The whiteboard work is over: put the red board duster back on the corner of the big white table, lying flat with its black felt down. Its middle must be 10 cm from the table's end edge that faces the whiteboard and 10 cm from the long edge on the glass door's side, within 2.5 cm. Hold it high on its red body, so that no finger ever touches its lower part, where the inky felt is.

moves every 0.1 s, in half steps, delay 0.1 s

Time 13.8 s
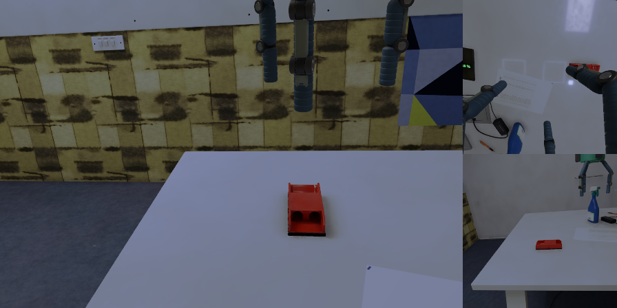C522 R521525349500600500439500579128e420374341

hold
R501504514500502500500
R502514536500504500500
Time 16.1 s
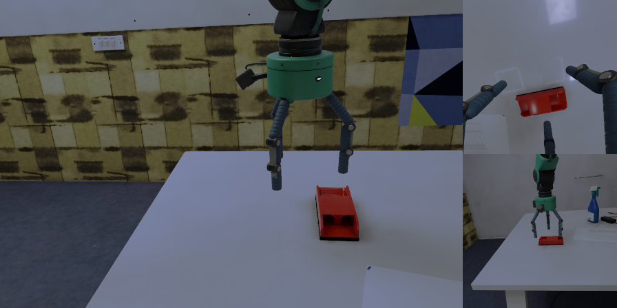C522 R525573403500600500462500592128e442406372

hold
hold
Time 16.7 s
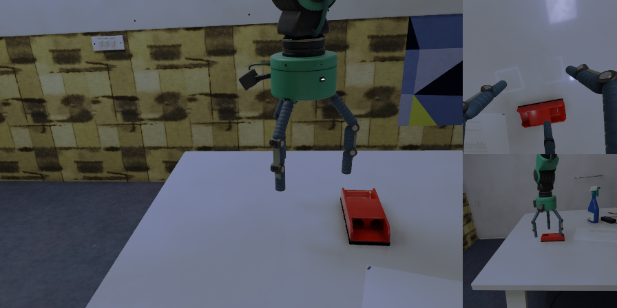C522 R530574401500600500462500593128e445409371

R577526477500502500500
R567534477
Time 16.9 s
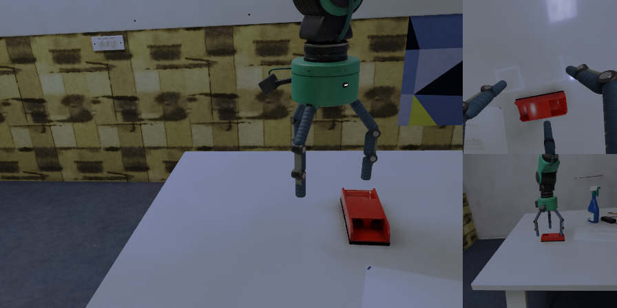C522 R538576399500600500462500593128e449415370

R551542482
R530538491
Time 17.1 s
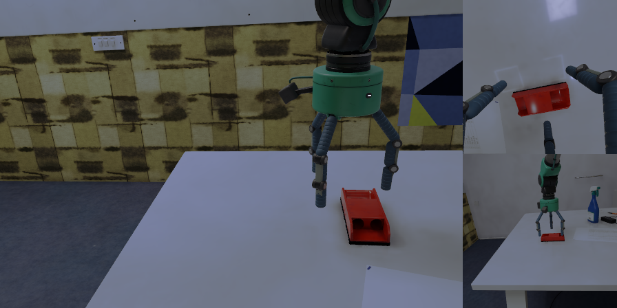C522 R543580397499600500463500593128e453420369

R516534495500502498500
R504518498
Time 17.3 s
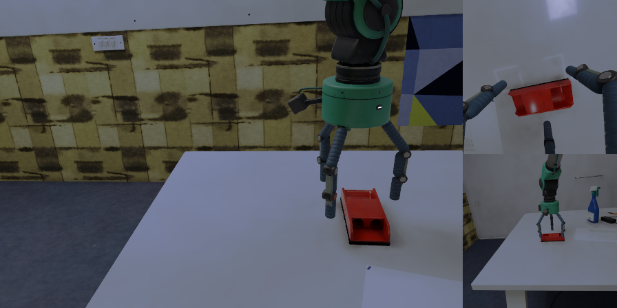C522 R545584396499600500463500593128e455424369

R500506500
hold
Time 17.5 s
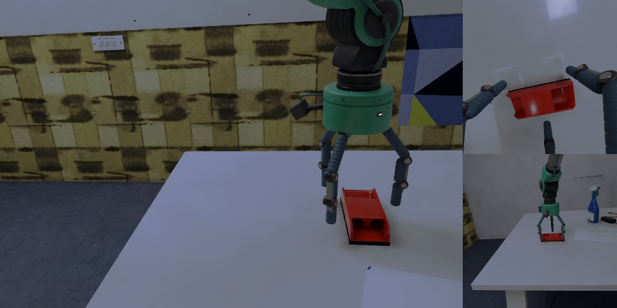C522 R545585396500600500464500593128e455424369

hold
R510500496
R518498493
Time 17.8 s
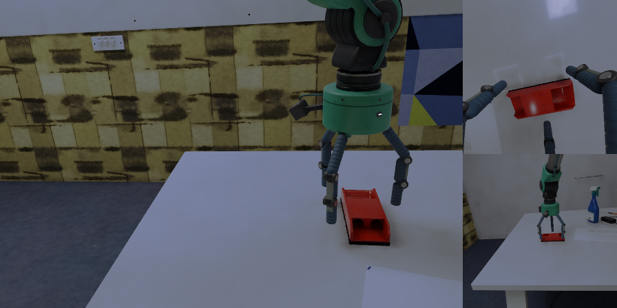C522 R545585396500600500464500593128e455425369

R516500495
hold
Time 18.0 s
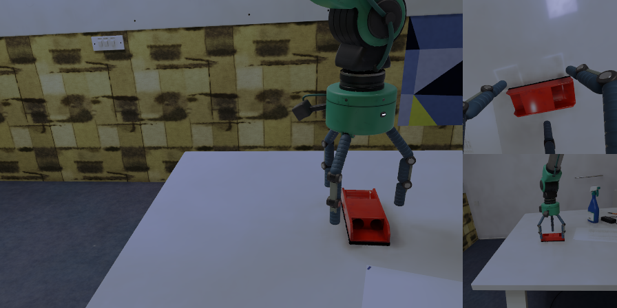C522 R548585395500600500464500593128e456426369

R500498500
hold
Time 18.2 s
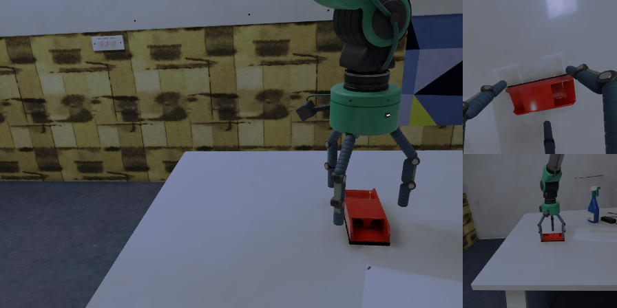C522 R548585395500600500464500593128e456426369

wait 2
R500498500500500500460
R500498500500500500460
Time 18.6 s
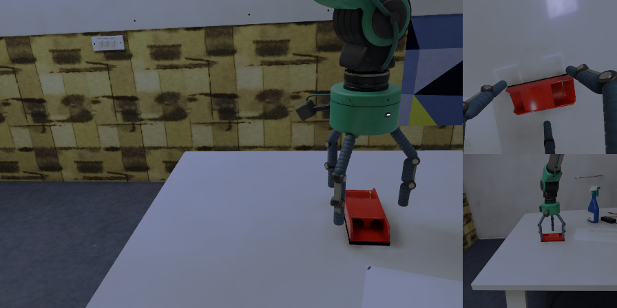C522 R548585395500600500464500593128e456426369

R500500500500500500460
hold
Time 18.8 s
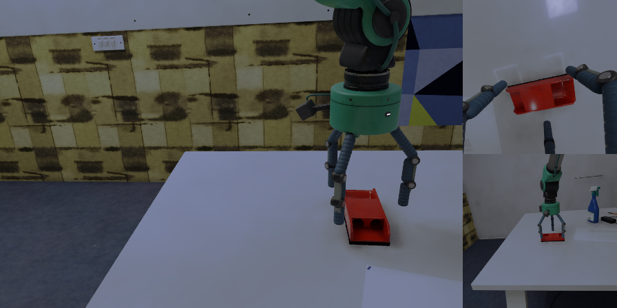C522 R548585395500600500464500593113e456426369

R500500500500500500460
R500498500500500500479
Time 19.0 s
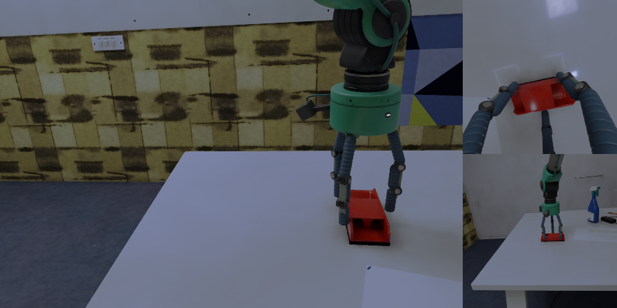C522 R548585395500600500464500593081e456426369

hold
hold
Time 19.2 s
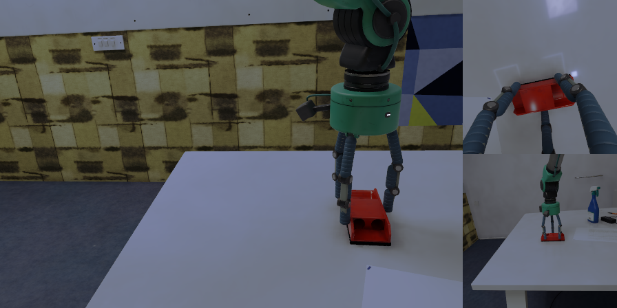C522 R548585395500600500464500593081e456426369

R496490502
R490472508
R477456523
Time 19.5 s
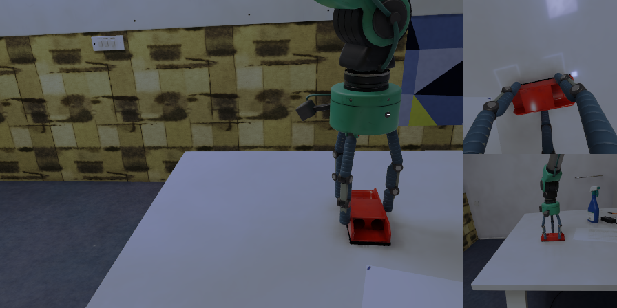C522 R548584395500600500464500593081e455424369

R460450540
R440456555
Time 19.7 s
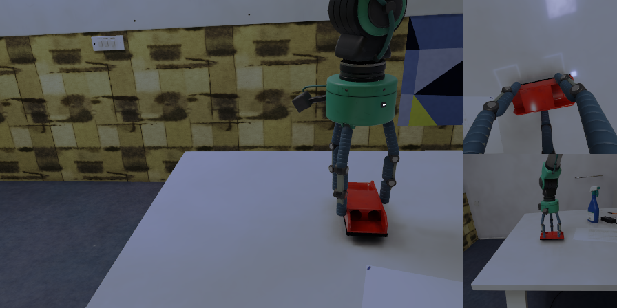C522 R545579398501600500464500593081e452419370

R429464567
R423472573
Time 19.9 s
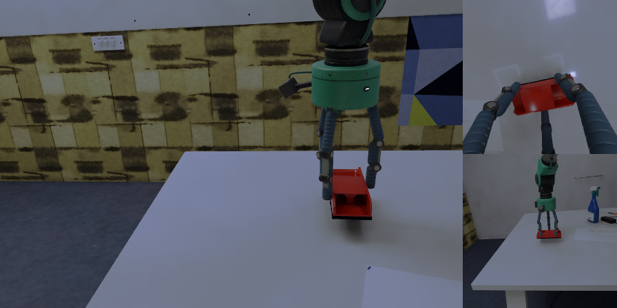C522 R538575404501600500464500593081e447413374

R421478575
R419482576
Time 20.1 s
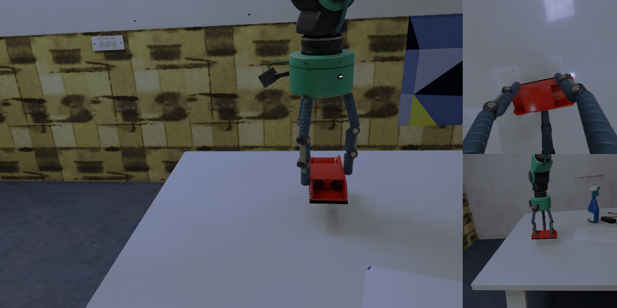C522 R531572412501600500464500593081e443409378

R419488576
R421494575
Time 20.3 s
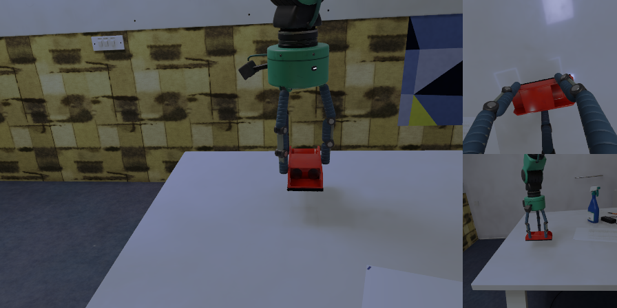C522 R522571420501600500464500593081e438406382

R421494577
R419498576
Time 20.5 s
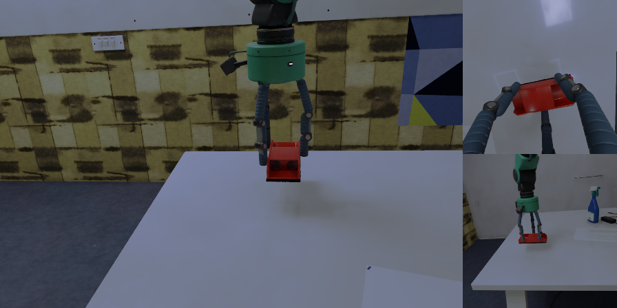C522 R514570427501600500464500593081e434404387

R419502576
R419506576
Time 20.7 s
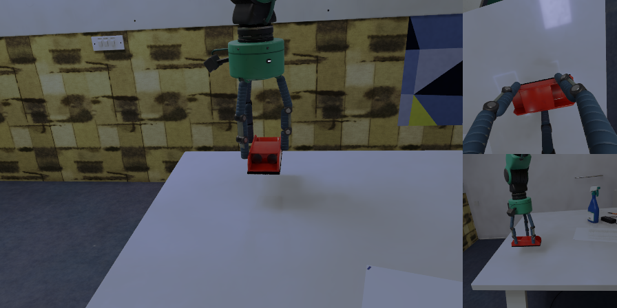C522 R506570435501600500464501593081e429403391

R421508575
R421514575
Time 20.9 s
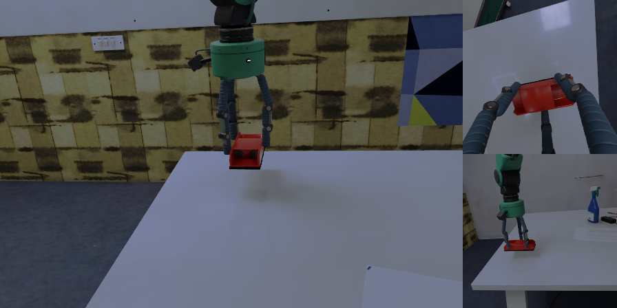C522 R497571443501600500464501593081e425402396

R425522571
R436532559
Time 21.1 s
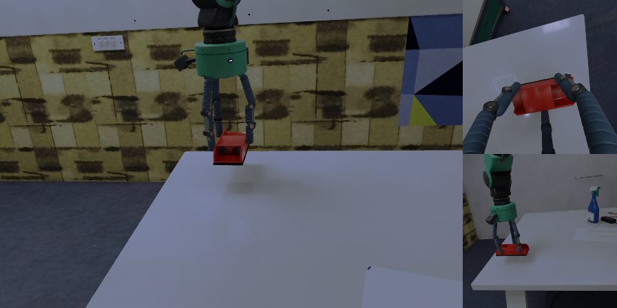C522 R489573451501600500464501593081e422403401

R458534538
R479526521
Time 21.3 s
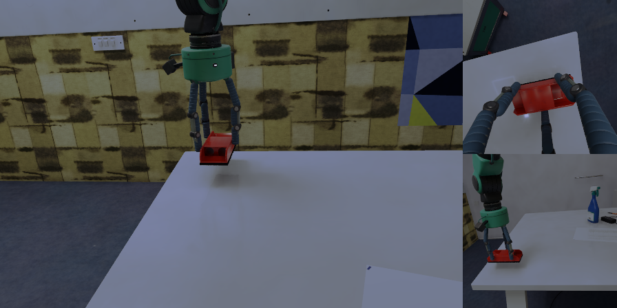C522 R483576457500600499464501593081e420405405

R492512508
hold
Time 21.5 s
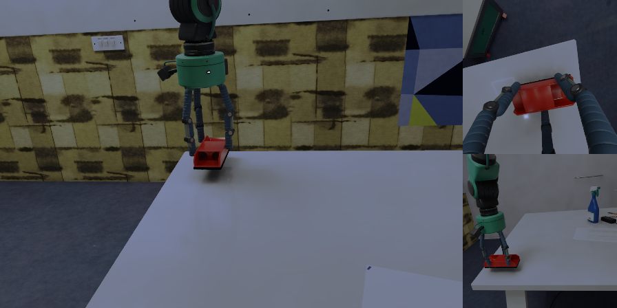C522 R482579458500600500464500593081e421406405

hold
hold
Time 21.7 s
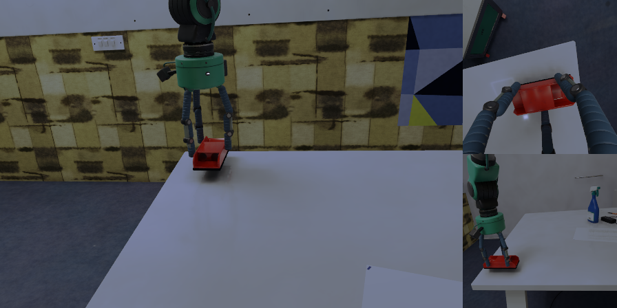C522 R482579458500600500464500593081e421405405

R506516500
R510530500
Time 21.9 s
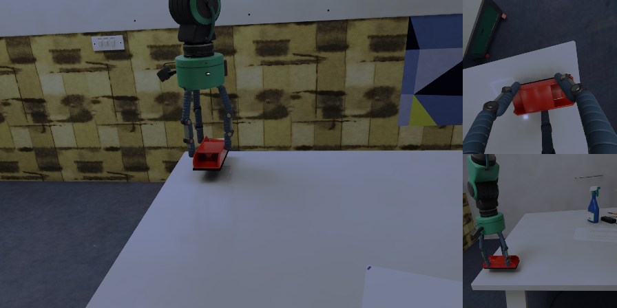C522 R482579458500600500464500593081e421406406

R508536500
R504522500
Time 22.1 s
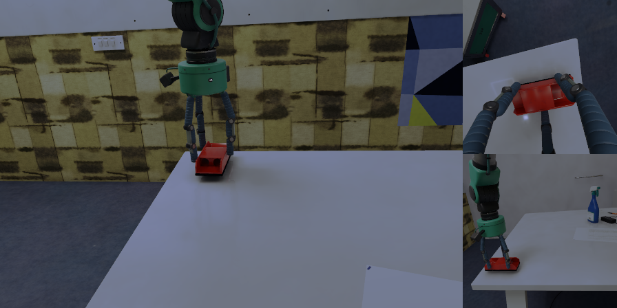C522 R483584458500600500464500593081e423409407

R502510500
hold
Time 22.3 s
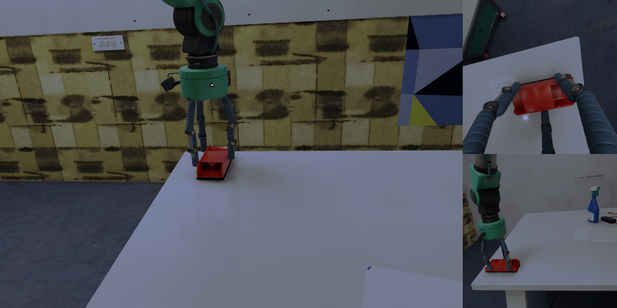C522 R483585458500600500464500593081e423410407

hold
hold
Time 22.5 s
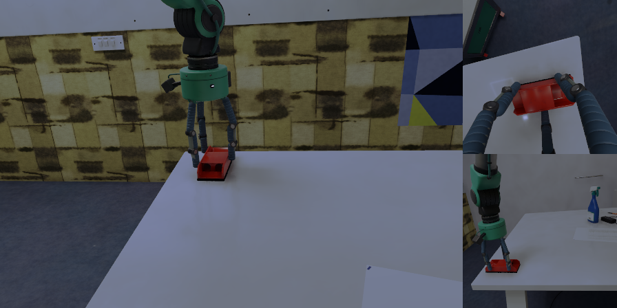C522 R483585458500600500464500593081e423410407

R500500500500500500540
R500500500500500500540
R500500500500500500540
R498500500500500500540
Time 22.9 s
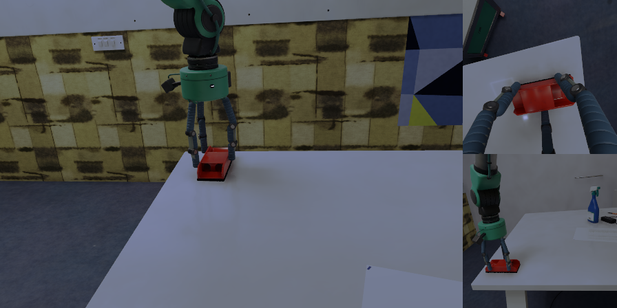C522 R483585458500600500464500593082e423410407

R498500498500500500540
R500500500500500500540
